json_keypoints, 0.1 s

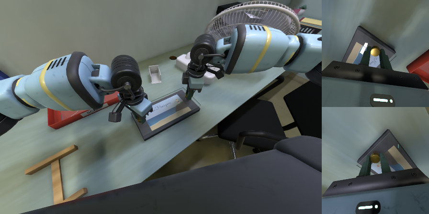R 528 -215 813, 0 0 -100, -97 24 0, 25. L 449 21 814, -1 -1 -100, 77 64 -1, 25. Base. Camera 219 -15 1188, 58 -12 -81, -21 -98 0
{"right": {"points": [527.4, -215.4, 933.3, 550.0, -220.6, 813.4, 505.8, -209.9, 813.2]}, "left": {"points": [450.2, 21.7, 933.8, 466.7, 35.4, 813.6, 432.0, 6.4, 814.1]}, "base": [0.0, 0.0, 0.000]}

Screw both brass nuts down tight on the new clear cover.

{"right": {"points": [527.6, -215.4, 933.5, 545.0, -219.8, 813.6, 511.0, -210.9, 813.5]}, "left": {"points": [450.4, 22.0, 933.8, 463.0, 32.3, 813.6, 435.5, 9.6, 814.1]}, "base": [0.0, 0.1, 0.000]}
